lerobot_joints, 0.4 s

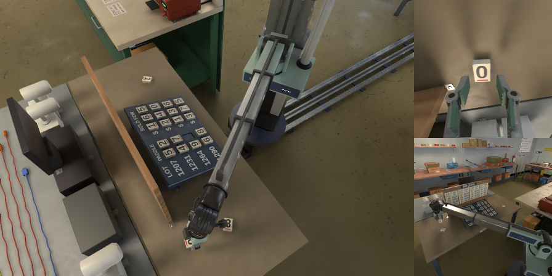R joints -5 99 290 290 -9 -91 -130, 1106 48 55, 14 -15 -98, 72 70 0, 46. Torso joints 477. Base. Camera 1271 192 1100, -47 -23 -85, -44 90 0
{"j1.pos": -4.6, "j2.pos": 98.9, "j3.pos": 290.0, "j4.pos": 290.0, "j5.pos": -9.3, "j6.pos": -91.4, "j7.pos": -130.3, "grip.pos": 48, "t1.pos": 477.0, "forward.pos": 0.0, "left.pos": 0.0, "turn_left.pos": 0.0}

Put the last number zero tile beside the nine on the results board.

{"j1.pos": -4.3, "j2.pos": 98.9, "j3.pos": 291.1, "j4.pos": 291.1, "j5.pos": -7.5, "j6.pos": -92.5, "j7.pos": -131.0, "grip.pos": 47, "t1.pos": 477.0, "forward.pos": 0.0, "left.pos": 0.0, "turn_left.pos": 0.0}
